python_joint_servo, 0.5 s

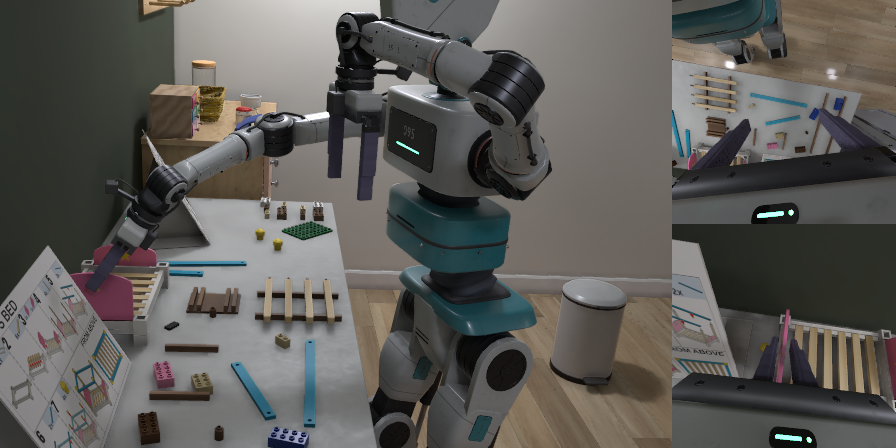R joints 84 4 -102 35 -115 58 62, 759 -150 141, 54 -18 -82, -31 -95 1, 22. L joints 134 40 -98 111 129 -97 71, 340 152 417, 0 0 -100, 0 100 0, 128. Torso joints 389. Base. Camera 840 1293 772, -37 -87 -33, -93 37 6
right.servo_j([1.460, 0.061, -1.781, 0.614, -2.002, 1.009, 1.079])
right.gripper.move(0.022)
left.servo_j([2.345, 0.704, -1.715, 1.943, 2.250, -1.699, 1.241])
left.gripper.move(0.128)
torso.move(0.389)
base.move(0.000, 0.000, 0.000)

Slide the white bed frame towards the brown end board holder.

right.servo_j([1.480, 0.091, -1.785, 0.685, -2.011, 1.032, 1.115])
